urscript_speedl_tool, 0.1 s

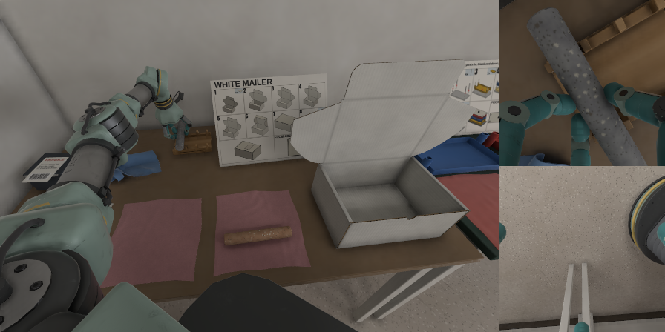R 580 431 -249, 0 100 0, -87 0 50, 142, tips 0 -82 147, 71 41 147, -71 41 147. L -285 485 727, 1 96 27, 99 -5 14, 23, tips 0 31 147, 10 -9 143, -11 -8 143. Base. Head 30 42. Camera 549, 0 67 74, 100 0 0

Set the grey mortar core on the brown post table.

speedl(in_tool([0.000, 0.000, 0.000, 0.00, 0.00, 0.00]), a=5) # right
rq_move(0) # right
set_thumb([0.000, 0.000, 0.000]) # right
set_index([0.000, 0.000, 0.000]) # right
set_middle([0.000, 0.000, 0.000]) # right
speedl(in_tool([-0.052, 0.004, -0.087, 0.03, 0.00, -0.08]), a=5) # left
rq_move(241) # left
set_thumb([0.000, 0.000, 0.000]) # left
set_index([0.000, 0.000, 0.000]) # left
set_middle([0.000, 0.000, 0.000]) # left
set_base([0.000, 0.000, 0.00])
set_head([0.00, 0.00])
